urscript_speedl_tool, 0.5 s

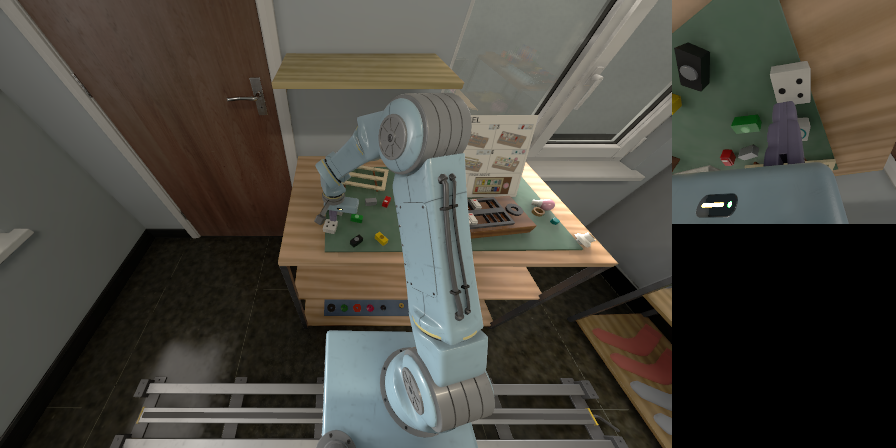R -8 571 504, 0 100 0, -98 0 20, 0. Base. Camera 637, 0 77 64, 100 0 0

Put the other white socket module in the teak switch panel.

speedl(in_tool([0.005, 0.063, 0.007, 0.00, 0.00, 0.10]), a=5)
rq_move(76)
set_base([0.000, 0.000, 0.000])
